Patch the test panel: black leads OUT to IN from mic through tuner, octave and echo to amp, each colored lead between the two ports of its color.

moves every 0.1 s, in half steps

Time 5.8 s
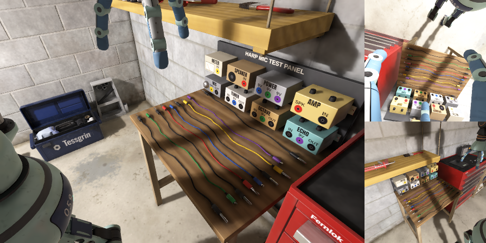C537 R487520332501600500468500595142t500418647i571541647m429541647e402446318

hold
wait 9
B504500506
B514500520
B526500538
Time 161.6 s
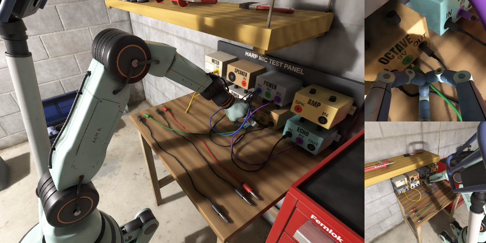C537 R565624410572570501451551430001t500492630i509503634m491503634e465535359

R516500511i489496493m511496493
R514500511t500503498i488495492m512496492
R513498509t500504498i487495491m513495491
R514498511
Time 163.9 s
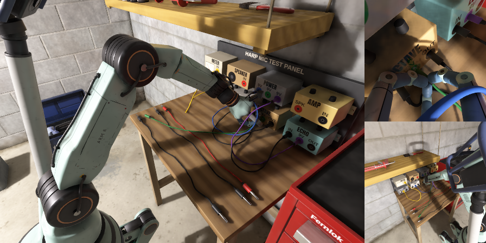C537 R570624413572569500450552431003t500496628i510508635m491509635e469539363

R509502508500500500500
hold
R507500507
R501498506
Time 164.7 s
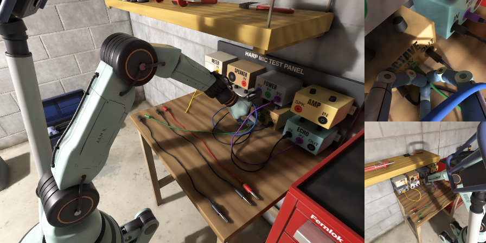C537 R569624412572569500450552431003t500492629i510504634m491505634e468537362

R491498496t500487504i508506498m492505499
Rt500493501m491504500
Rt500498501i503502501
Rm495502501
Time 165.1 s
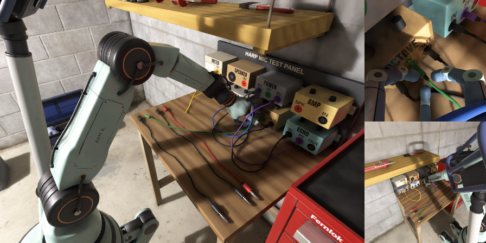C537 R568624412572569500450553431023t500480633i517510632m483510632e467537361

Rt500501500m497501501
hold
Rm499500501
Rm500500501
R502500498
R504502499498500500500t500505500i495497500m504498500
Rm504498500
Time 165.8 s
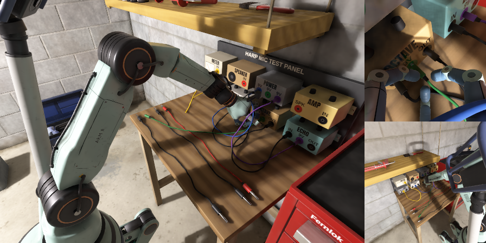C537 R568624412572569500450552431022t500482633i516509633m482510633e467537361

Rm505497500
Rt500504500i495497499m504497500
Rt500504500i495497500m504497500
Rt500504500i495497500m505497500
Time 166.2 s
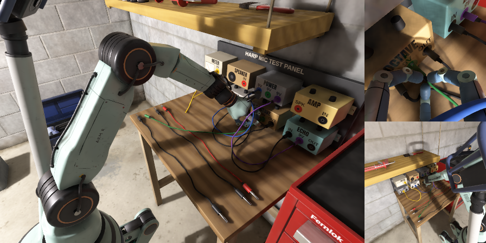C537 R568624412572569499450552431010t500488633i510506633m487508633e467537362

Rt500502500i495497500m505497500
Rt500499500i499500499m505497499
Rt500500499i498499499m502499499
R502500500t500503498i494497496m505497496
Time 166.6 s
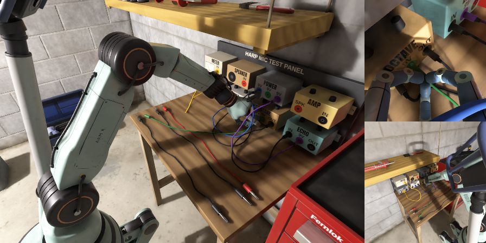C537 R568624412572569499450552431006t500489632i509505634m490506634e467537362

Rt500506497i491495494m508495494
Rt500507496i489494491m510494492
hold
hold
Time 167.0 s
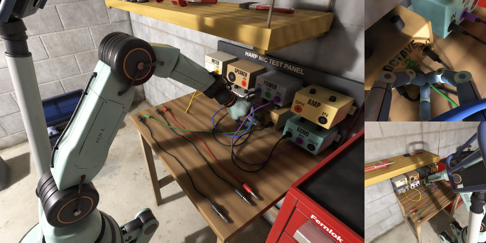C537 R568624412572569499450552431002t500493630i508504633m490505632e467537361

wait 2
R504500503
R507500505
R511500508
R514498511i489494492
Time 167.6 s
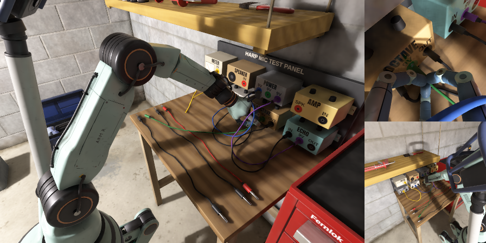C537 R569624412572569499450552431001t500494629i508505633m491506632e468537362

R518498512
R520500512t500502499
R522502514
R521500516t500501500
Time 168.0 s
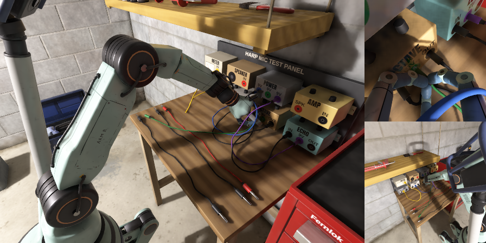C537 R570624413572569499450552431004t500497627i509508634m489509634e469539363

R522500514
R522500514
hold
hold
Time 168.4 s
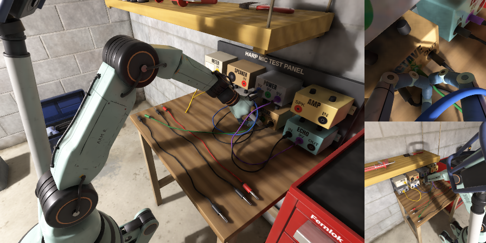C537 R571624413573569500451553431004t500499627i509510635m488510634e469539363

R518502512502500498500
R515504509503496494500
R515504509505496493500
R512504511505496493500
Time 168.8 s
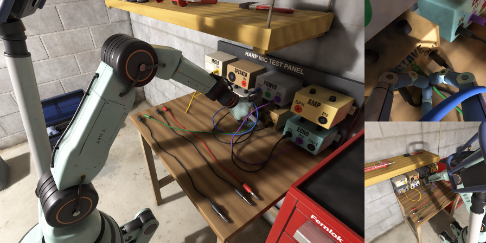C537 R571624414575565504455557431005t500497627i509510634m488511634e469538362

R512502512
R514500513
R516498513
R516496511
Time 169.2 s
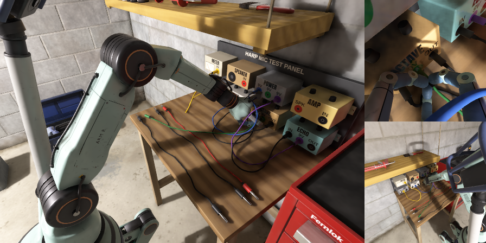C537 R571624414576565505455557431005t500497628i509510634m488511634e469538362

R517496509
R517498507
R513504505m512489492
R513504507
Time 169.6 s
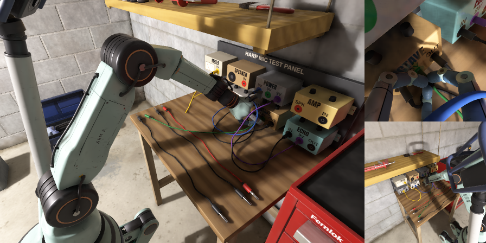C537 R572624414576565506456558431005t500496628i510507635m489511633e469538362

R513504509
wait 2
R504504503
R496504497m512490492
R493502495497502504500t500497501i491495492m508492494
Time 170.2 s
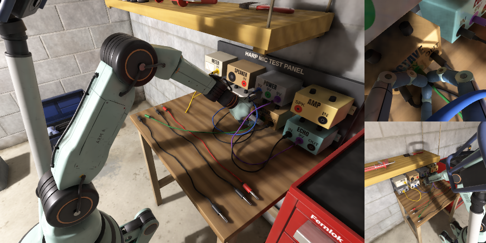C537 R571624414576564506456558431005t500494629i510504635m489509634e468537361

R489502492495506507500t500492503i499501496m500497497
R487500491495506507500t500488503i505506497m495501498
R487498493497506507500t500490503i507507499m493503500
R491496496497504506500m493504501
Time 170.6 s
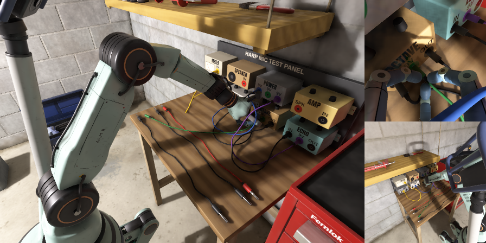C537 R569624412573568501451553431016t500483632i513508632m486508632e468537361

R492496498t500495501i506503501m494503501
R488494498t500496500i504502500m496503500
R480490496
R474482499m499501500
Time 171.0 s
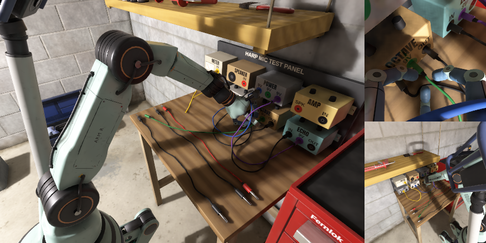C537 R566623411572569500450552431028t500478633i519511633m481511633e466535360

R471476504t500495500i504503500m496502500
R467476512t500494500i505503500m495502500
R465474522t500495500m496502500
R461478531
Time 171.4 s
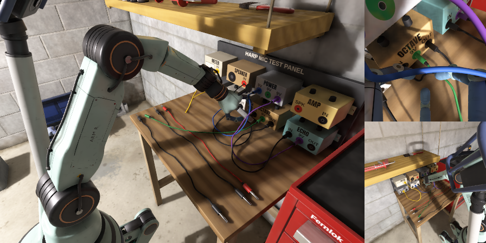C537 R558617414572569500450552431038t500472633i523514633m477513633e461532359

R458480537t500496500i504502500m496502500
R452484536t500493506i514508513m486508513
R445486530t500485513
R440484517t500486513i512507511m488507511
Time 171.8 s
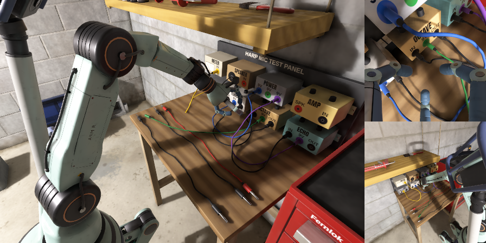C537 R548613421572569500450552431061t500465639i535520643m465520643e457530359

R436482502t500490508
R440482492
R447484488
R462488486
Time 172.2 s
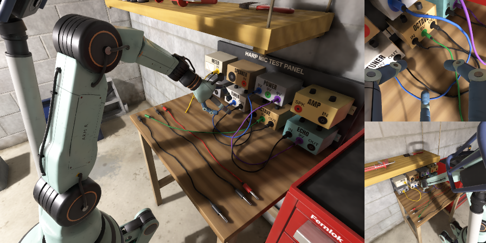C537 R535609420573569500450552431075t500455647i540523646m460523646e451526354

R477492491
R489496496
hold
hold
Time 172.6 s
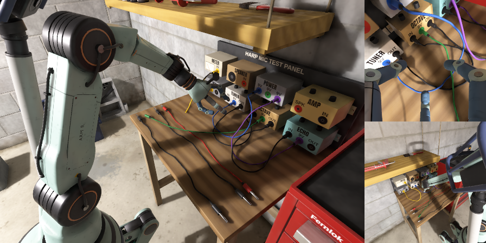C537 R531608419572569500450552431075t500455647i540523646m460523646e449524352

hold
R491500502509506506500t500508494i490494489m510494489
R479500504518514512500t500512489
R462500505529526518500t500512487i489494488m511494488
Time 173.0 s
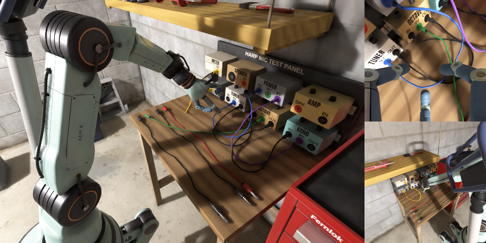C537 R528608420568573501442555440054t500464639i530517637m470517637e448524351

R450502507540538526500t500511491i491495494m510495494
R437502510548552536500i491495497m510495497
R428502513551560542500i492495499m508495499
R424502512550566546500t500503499
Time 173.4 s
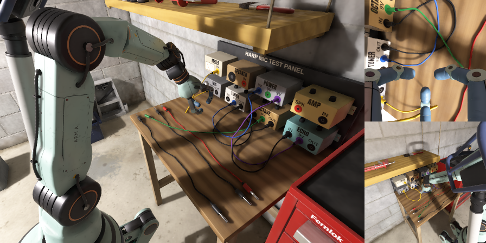C537 R513609422547588507413547490034t500473633i521512633m480512633e446522347

R424504512546568548500t500504500i495497500m505497500
R428508513539572548500t500506500m503498500
R432510515533574551500t500503500i499499499m501499499
R436514516528574554500t500504498i496497497m504498497
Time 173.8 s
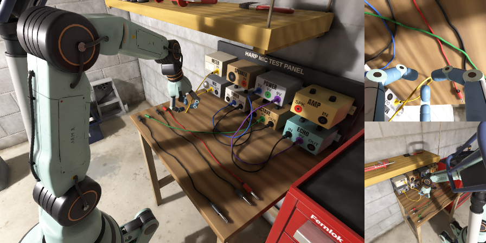C537 R497611425519597516413509549025t500478633i517510633m483510632e444521344

R438518514522576555500t500500499i498499499m501499499
R440518515515576558500t500502499i495498498m504498498
R440520515511576559500t500502501i501501501m499501501
R442520515503574560500t500502500i498499500m502499500
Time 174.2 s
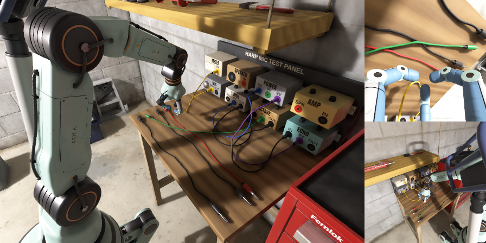C537 R482615429488596525458473587020t500480632i514509631m485509631e446522345

R444520516498572561500t500499501i502501502m498501502
R450520515493564556500t500501500i502501501
R457516512492552549500
R468512508493536537500t500501500
